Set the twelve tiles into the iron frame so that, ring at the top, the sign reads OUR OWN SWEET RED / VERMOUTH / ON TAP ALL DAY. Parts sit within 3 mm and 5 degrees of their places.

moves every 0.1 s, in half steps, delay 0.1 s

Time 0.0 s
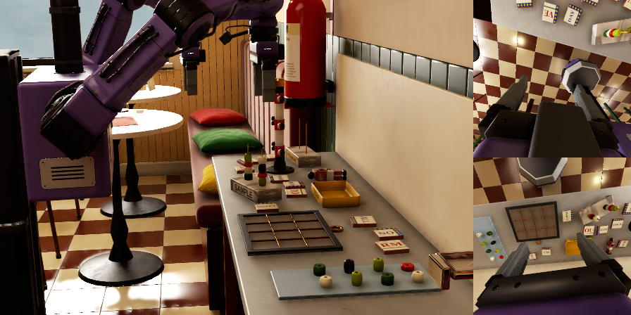C514 R515564652500600500484500599094e476514578 L465574756500600500516500401094e435498680

hold
L501502498
L503508495497500503500e500498508
L510520486493500511500e498496522
L521532477487502517500e495494540
L530540467484504523500e491494556
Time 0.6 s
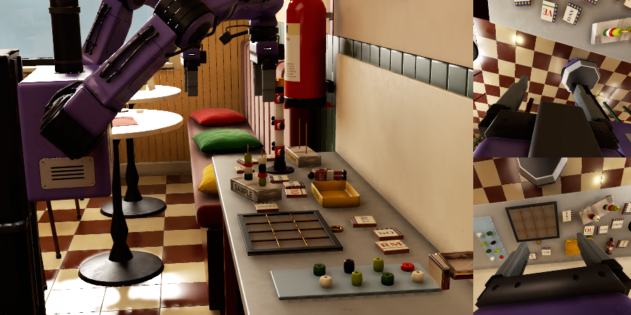C514 R515564652500600500484500599094e476514578 L466575755498600498516499401094e435498681

L540542459485504525500e488494569
L552538452487506525500e483494580
L564528445492508521500e481496588
L577512444498510514500e477502593
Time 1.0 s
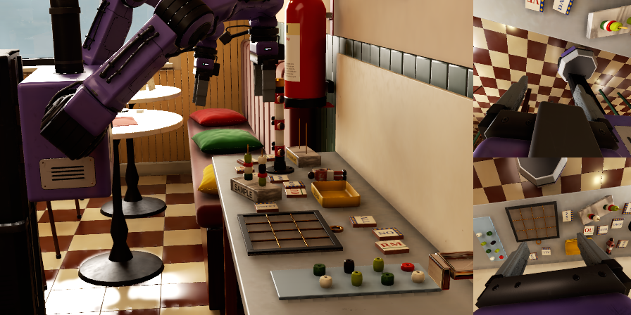C514 R515564652500600500484500599094e476514578 L472582748482598490514492401094e433497693

L587492445505508505500e473506594
L594472449510506494500e469512593
L595452455513502483500e467516586
L591438462513496475500e467520578
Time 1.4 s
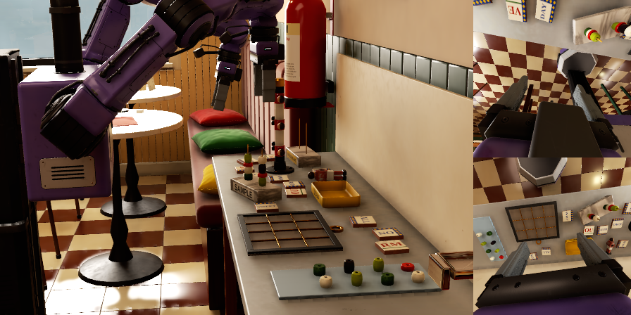C514 R516564652500600500484500599094e476514578 L487582738476597492509494401094e429498709

L581430470510492472500e469520568
L566430478508490471500e474518559
L549438488504490476500e479516546
L533456494503492482500e485512531
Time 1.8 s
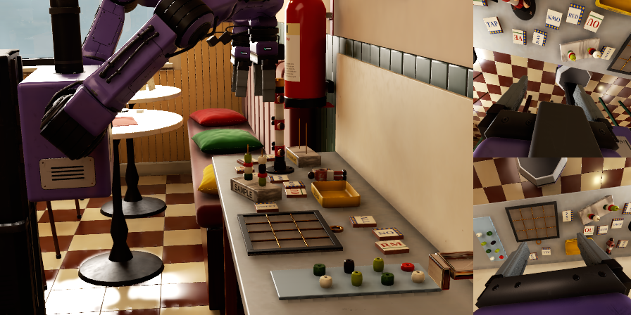C514 R515564652500600500484500599094e476514578 L502571732492600499512500401094e424501722

L517476498e491508516
L507490498501498496500
hold
hold
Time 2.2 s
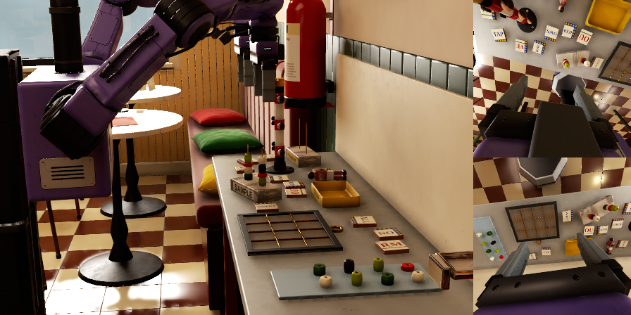C514 R515564652500600500484500599094e476514578 L506565731500600500515500401094e423503726

hold
hold
B505500497
B518500490
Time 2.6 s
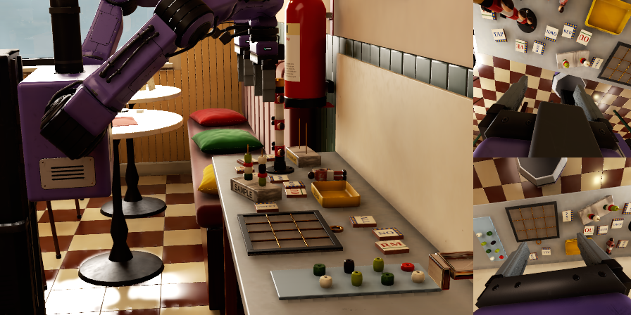C514 R515564652500600500484500599094e476514578 L506565731500600500516500401094e422502725

B535499481
B547499474
R515508498 L515508498 B550499472
B544499476
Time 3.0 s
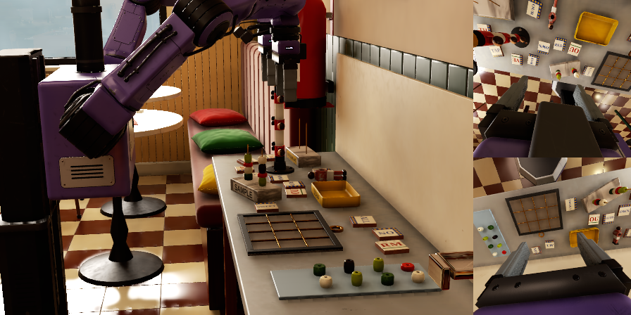C514 R532564647500600500490500600094e485514576 L527565727500600500510500400094e439502726

B531499482
L485492500 B514500492
R487492501
hold
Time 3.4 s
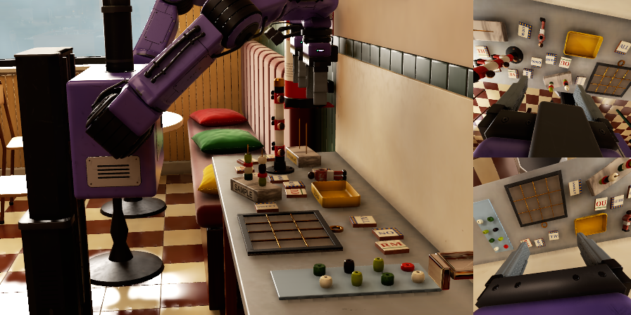C514 R544564642499600500495500600094e496514573 L543565722499600500505500400094e459502725

hold
hold
hold
hold
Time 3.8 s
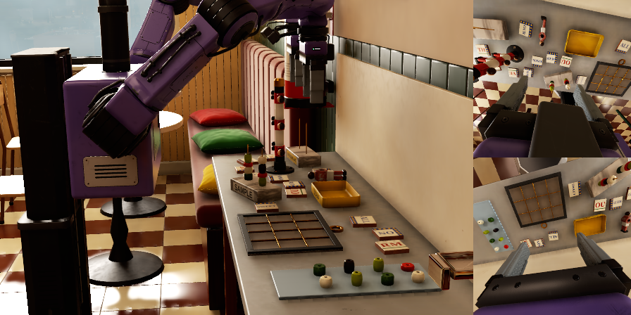C514 R543564642500600500494500600094e496514573 L541565723500600500506500400094e458502725

hold
hold
hold
hold
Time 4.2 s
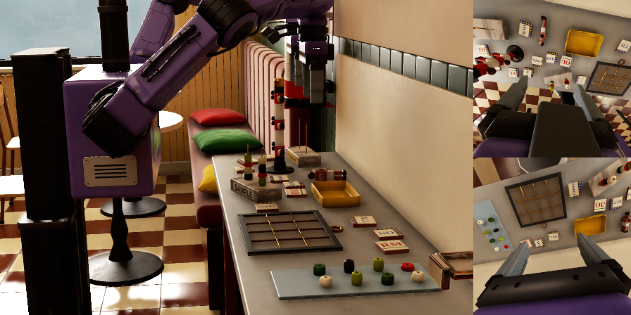C514 R543564642500600500494500600094e496514573 L541565722500600500506500400094e458502725

L490504514501490498478
L478508527501480498500
L472518536501468496500
L474530535501464496500e469504523
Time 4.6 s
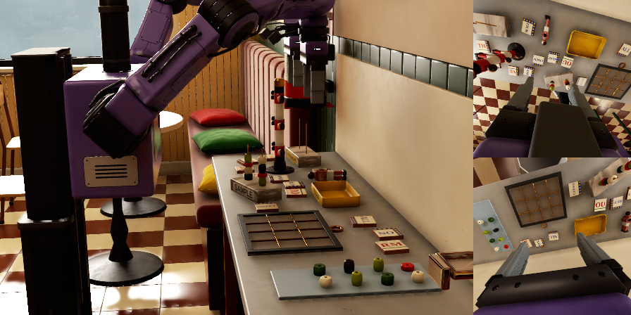C514 R543564642500600500494500600094e496514573 L539566725501600500513500401072e456502726

L475538533501462496500e468546580
L477542533501460496500e467580617
L475570541502446492500e466606628
L473606547505426489500e469612610
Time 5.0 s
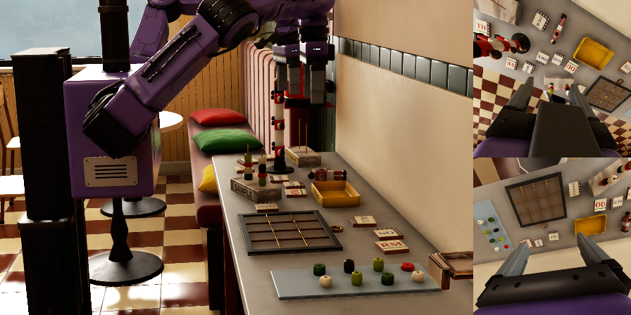C514 R543564642500600500494500600094e496514573 L535572731503600501536500407072e451508737

L473638538509412490500e478600581
L480648530511406490500e494564546
L484654521510406492500e517526513
L490654516510406492500e541502492
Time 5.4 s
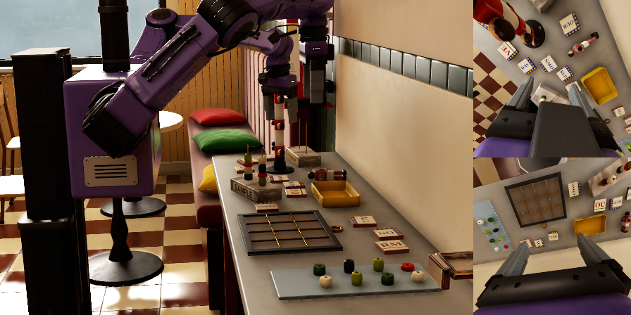C514 R543564643500600500494500600094e496514573 L531596738506599509579500438072e447525753

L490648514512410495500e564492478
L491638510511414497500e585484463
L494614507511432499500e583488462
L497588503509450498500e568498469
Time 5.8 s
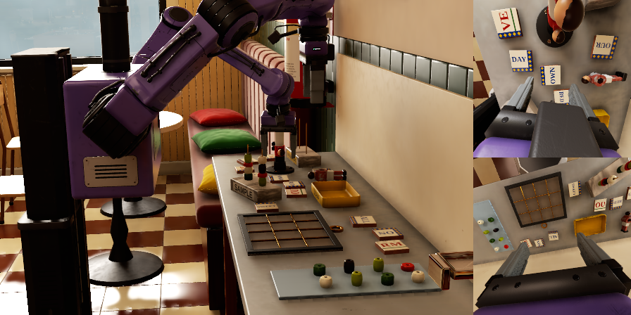C514 R543564642500600500494500600094e496514573 L529623740501598518599501488072e457525750

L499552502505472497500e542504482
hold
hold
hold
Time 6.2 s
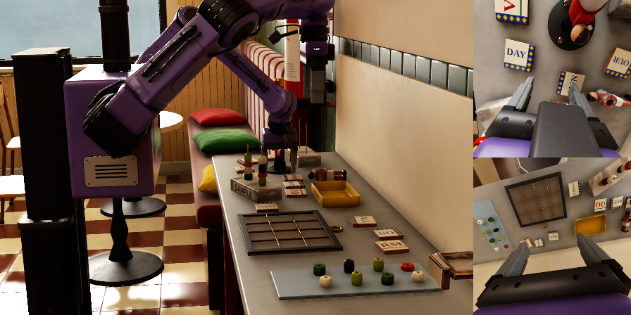C514 R543564642500600500494500600094e496514573 L529632741499598521600500505072e466525745

hold
L510494501
L520490503500502500500
L528494505500504500500
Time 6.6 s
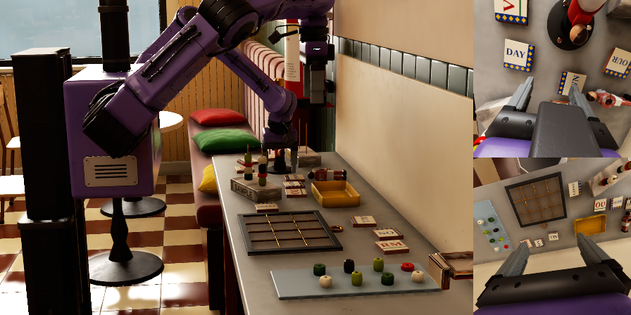C514 R543564642500600500494500600094e496514573 L529631741499598521600500505072e466525745

L526504505
L517506505
L510504503
hold
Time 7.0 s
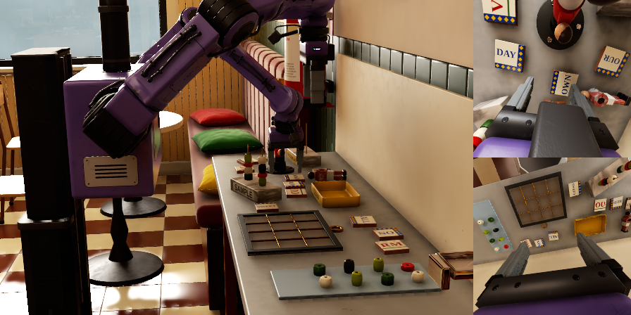C514 R543564642500600500494500600094e496514573 L533631742499598521600500504072e469526744

hold
hold
L500492500500512500500
L502486501500528500500e479506515
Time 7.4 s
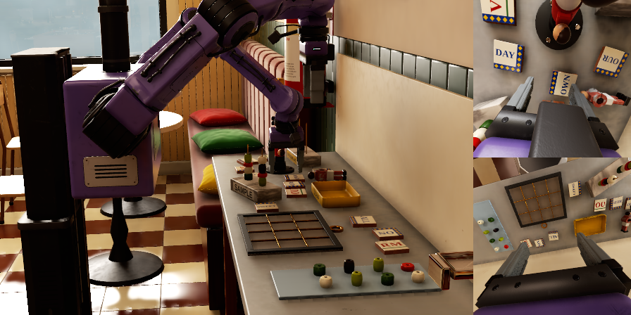C514 R543564642500600500494500600094e496514573 L534631742499598521600500503072e469526744

L504474499500556500500e461512529
L506466500500580500500e448520540
L514456502500600500500e441528544
L520456503500610500500e441540544
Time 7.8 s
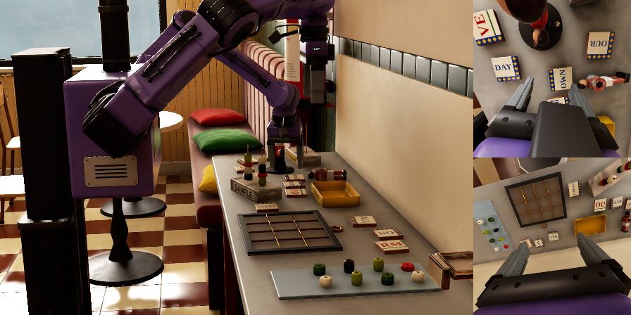C514 R543564642500600500494500600094e496514573 L535627742507598520594500467072e464528749

L524484504500616500500e456556542
L524518504500616500500e471568538
L518542503500612500500e481570532
L511544499500602500500e485562525
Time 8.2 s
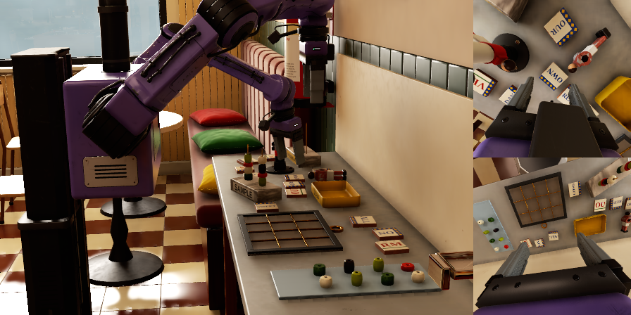C514 R543564642500600500494500600094e496514573 L539625742518598510551500414072e455536756

L505534497500580500500e491546516
L501524496500556500500
L501512498501530498500
hold
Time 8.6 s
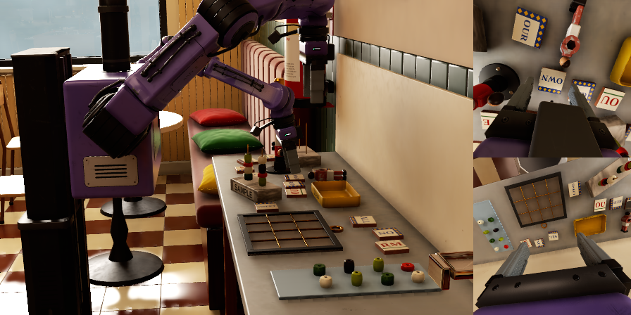C514 R543564642500600500494500600094e496514573 L540631742520598501506500400072e453545760

L500500500
hold
hold
L502506501500488500500
L506514502500478500500
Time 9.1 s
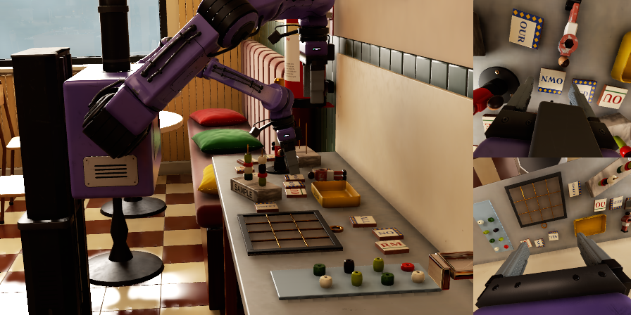C514 R543564642500600500494500600094e496514573 L540631742521598500504500400072e452546760

L504522501502480501500
L502524501
L500520500
L500514500
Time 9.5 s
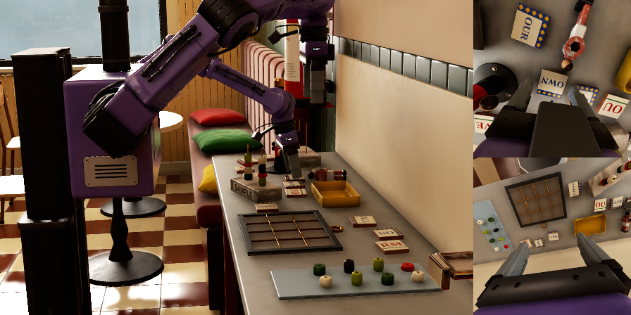C514 R543564642500600500494500600094e496514573 L540634742521598503514500401072e455545759

L500506500
hold
hold
L500500500500500500479
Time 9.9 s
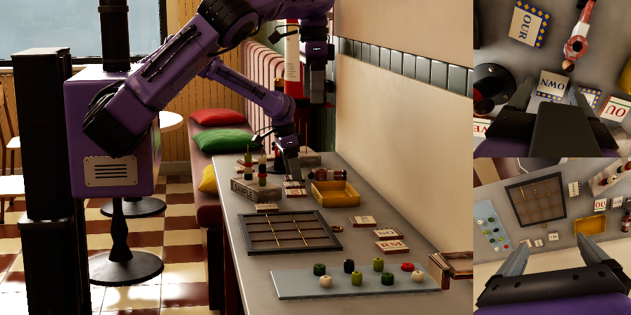C514 R543564642500600500494500600094e496514573 L540636742521598503514500401072e456545759

hold
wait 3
L500500500500500500495
hold
hold
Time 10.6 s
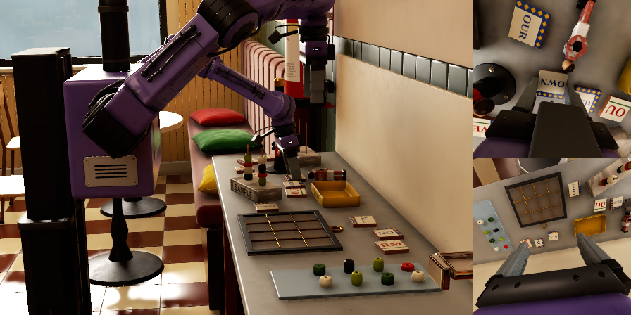C514 R543564642500600500494500600094e496514573 L540636742521598503514500401054e456545759

R506500491500504500478 L500486500
R515500481500508500500 L499474498500502500500
R528502466500516500500 L501458482500512500500
R537504454500522500500 L501452459499530502500e491496502
R548508443500530500500 L504452422500560500500e501496498
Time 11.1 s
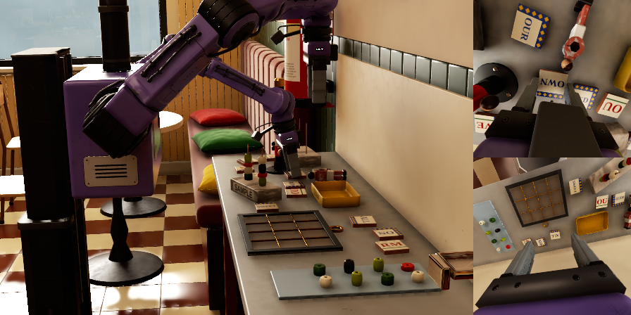C514 R545564640500600500499500600072e496514572 L540633742521598503512500401054e455544759

R557512433500538500500 L504460393500586500500e514492493
R563520426500542500500 L504470371500608500500e533486486
R566528423500544500500 L504476360499616502500e551484479
R566538424500542500500 L503482356499622502500
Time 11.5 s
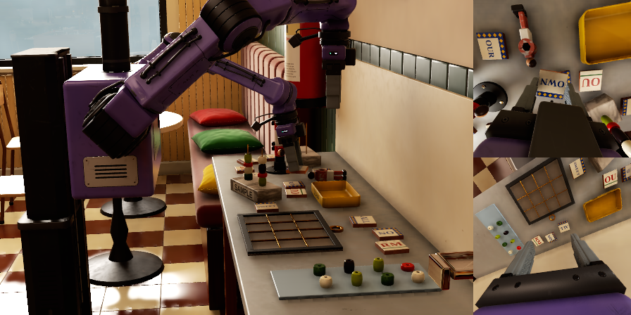C514 R555566629500600500520500598072e498516567 L541625725519598494466501406054e457542758

R563546426500544500500 L501488355499622504500
R558556431500544500500 L499494355499624504500
R554564436500544500500 L499496355498624506500e592494442
R551574441500542500500 L499498357498624506500e597506433
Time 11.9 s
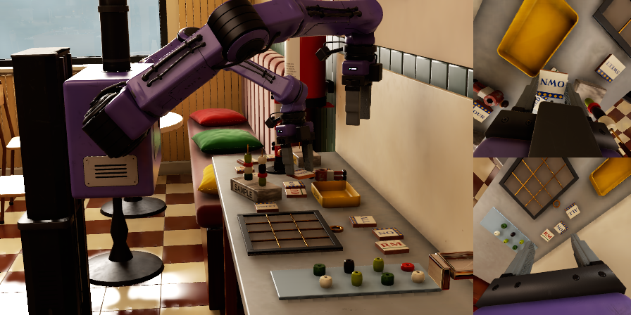C514 R566574615499600500546500589072e501520562 L541623700508598484411499454054e470539751

R545580448498542499500 L498502359498622506500e599514423
R539586455498544499500 L498504359496622507500e599518410
R534590459499544498500 L500506361496622507500e595524399
R528596466501544498500 L500506361496622507500e590534387
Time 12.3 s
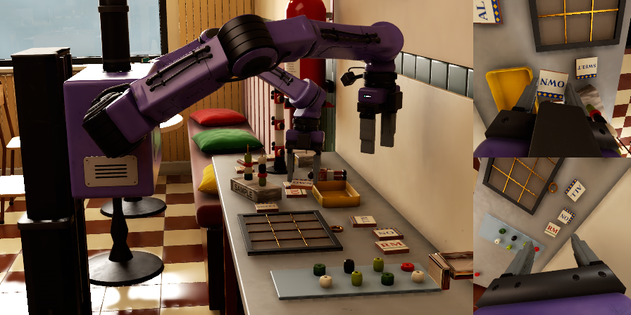C514 R574588605499600500568501574072e505527558 L540623675490598484404495528054e487540737

R522600471501542498500 L499508363496620507500
R518602478500544500500 L500512369494616509500
R515602483500544500500 L501514380494608509500
R511602489500542500500 L501520403494586507500
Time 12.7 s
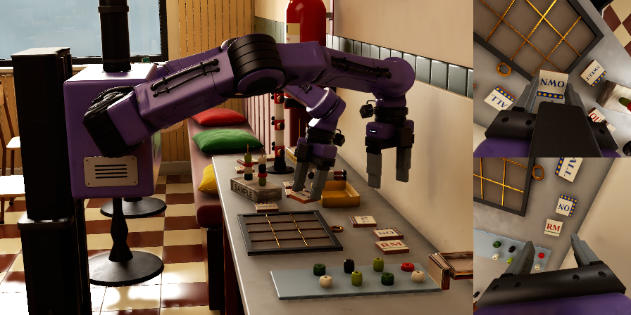C514 R579605600500600500585500553072e509536556 L540624651476597495449492586054e502546716

R506598491501540498500 L501522428497560503500
R503586495501536498500 L502526461498532501500
R503574497501532498500 L502526486e507528483
R502558499500524500500 L501522498e502520499
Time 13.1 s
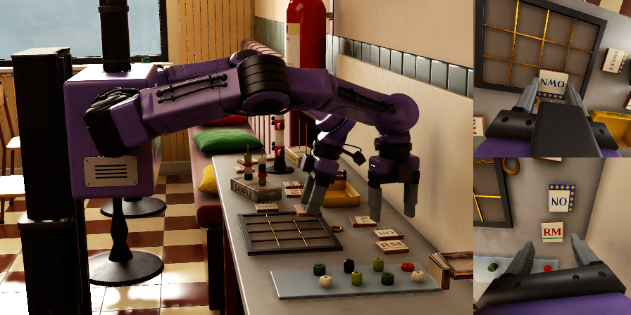C514 R580623598500600500596500530072e512544556 L540628636472596504490493599054e507552699

R500544500500514500500 L499514502
R500524500500508500500
hold
hold
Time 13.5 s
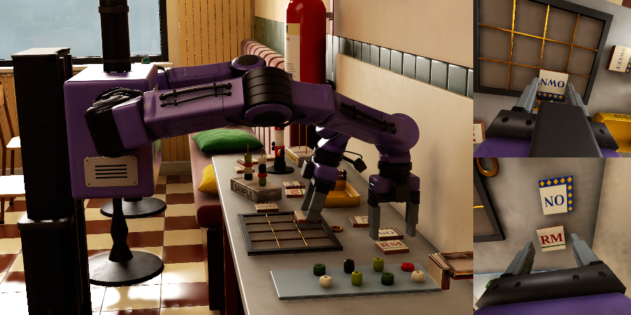C514 R580632598500600500598500518072e513549556 L540631636472596503492494599054e507555699

hold
R498514499 L502510501
R499528498 L504518501500502500500
R499532498
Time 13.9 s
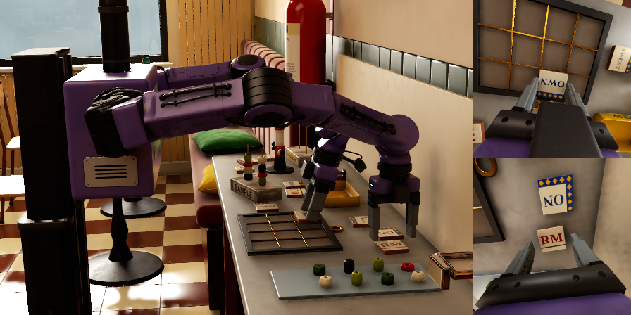C514 R580632598500600500598500518072e513549556 L540631636472596504491494599054e507555699

R501522498 L502508499
L503502497
R498502499500500500479 L503502495498500499500
L502506499494500492500
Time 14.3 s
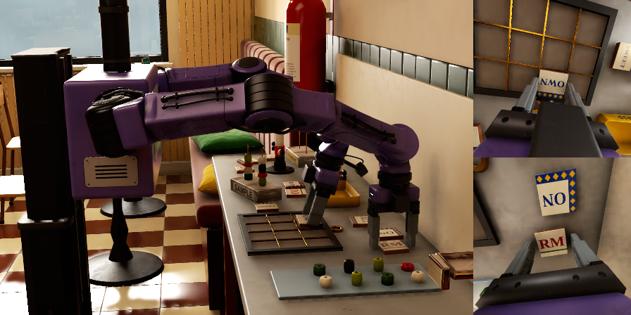C514 R580637597500600500598500518072e513552556 L541634636472596504492494600054e508557698

L500510500489500487500
L498508501489500487500
hold
R500500500500500500495
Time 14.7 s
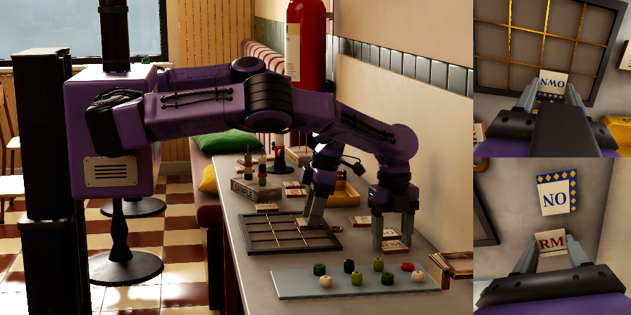C514 R580637597500600500598500518054e513552556 L541635636478597499492499600054e507557702

hold
hold
L500500500
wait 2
L500500500500500500510
L500500500500500500508
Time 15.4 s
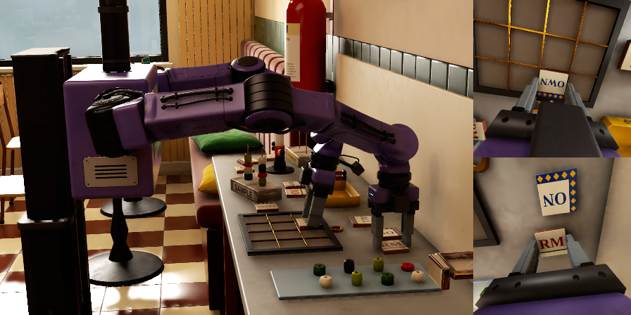C514 R580637597500600500598500518054e513552556 L541635636478598498492500600054e507556703

hold
hold
R500494500 L500494500
R500482500 L500482500
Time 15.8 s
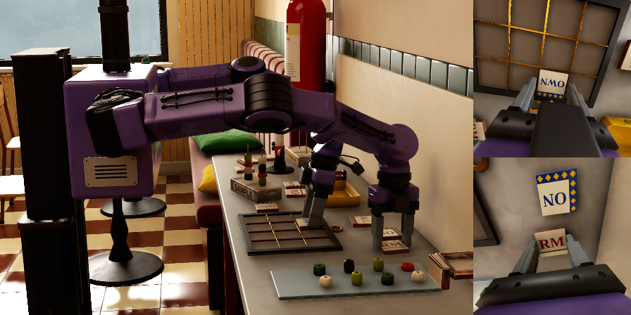C514 R580637597500600500598500518054e513552556 L541635636478598498492500600062e507556703

R499472502500502500500 L500456500501500498510
R495468503500504500500 L500428500
R490468506500508500500 L499394502501498496500e488444513
R483470510500512500500 L500368506502496494500e483434518
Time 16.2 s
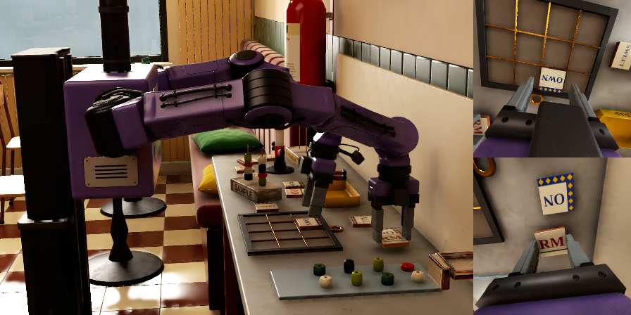C514 R580632597500600500599500516054e513550556 L541627636479598498492500600072e506552703

R477470515500518500500 L497352518502494492500
R470472521500524500500e491466495 L493350535502494492500
R462474525500530500500 L485364564500494492500
R455478529500536500500 L477390600500494492500
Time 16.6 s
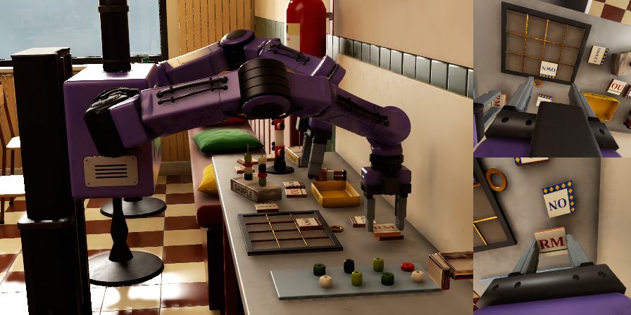C514 R576627600500600500600500504054e512545554 L540601640484599498489500599072e502539708

R449482534499542502500 L472424629502494492500e433464610
R447484536499546502500 L467454648502492494500e424486621
R447488537499548502500 L464476656502492494500e416504622
R447490536501548502500 L463488660502494494500e408518620
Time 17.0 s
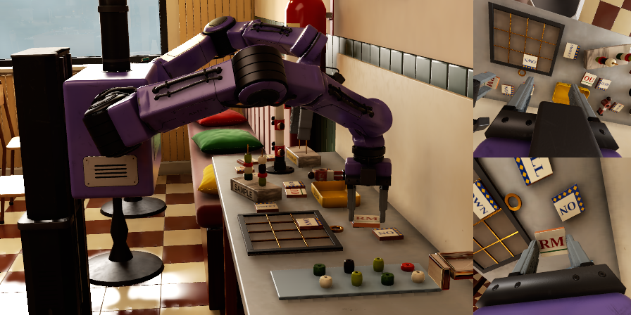C514 R567624606500600500598500479054e510539554 L536588662490599498484501599072e491531726

R447492536501548502500 L461494659504494493500e402530610
R445494535501548502500 L461498661504494493500
R445498535501548502500 L461500661504494493500
R445498535501548504500 L461500661504494493500
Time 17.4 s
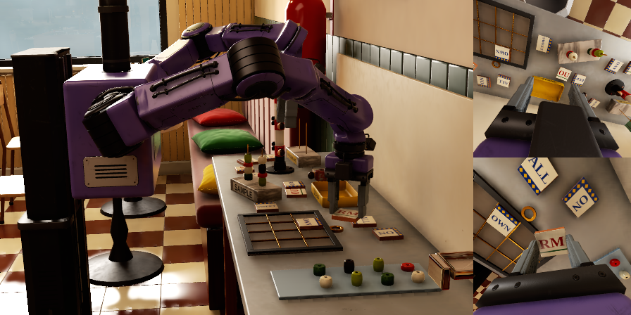C514 R558623613499600501587502451054e508536553 L530586690495600498481501598072e474536747

R445500535501548504500 L461502661504494493500
R445500535501548504500 L461502659504494493500
R447500536501548504500 L463502660504494493500
R447502536501548504500 L463502662503492495500
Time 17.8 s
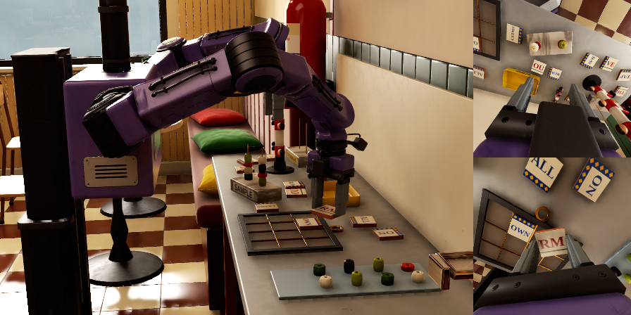C514 R548623619497600502569504427054e507533554 L523586718501600499477501597072e454546760

R445504535501548504500 L463504662503492495500
R445506535501548504500 L461504661504492493500
R447506536501546504500 L461506661504494493500
R448506534499546504500e499488520 L461506661506494493500
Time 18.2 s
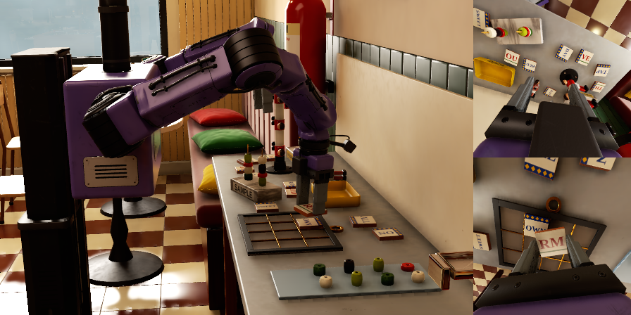C514 R538624626495600504544505411054e507532556 L517586747506600500473501596072e439559764

R452506533499542504500e498490522 L461512661506494493500
R455508529500538506500e499492520 L461518661506494493500e462536496
R460510527501530504500e501498513 L463536656504492493500e468534496
R465510522501524504500e503500513 L465558648504492493500
